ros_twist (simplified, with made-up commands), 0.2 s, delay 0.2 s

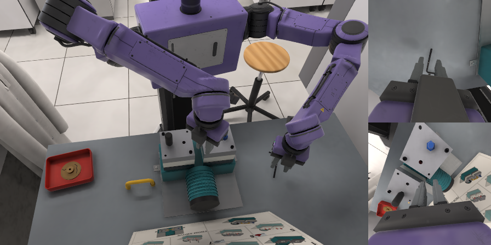R 447 -87 201, 0 0 -100, 81 59 0, 19. L 511 159 54, 0 0 -100, -62 -78 0, 31. Base. Camera 770 -243 807, -56 17 -81, 30 95 -1

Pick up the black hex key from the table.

right_twist: {linear: {x: 0.000, y: 0.000, z: 0.000}, angular: {x: 0.00, y: 0.00, z: 0.00}}
right_gripper: {position: 0.019}
left_twist: {linear: {x: -0.006, y: 0.004, z: -0.073}, angular: {x: 0.00, y: 0.00, z: 0.00}}
left_gripper: {position: 0.031}
cmd_vel: {linear: {x: 0.000, y: 0.000}, angular: {z: 0.00}}
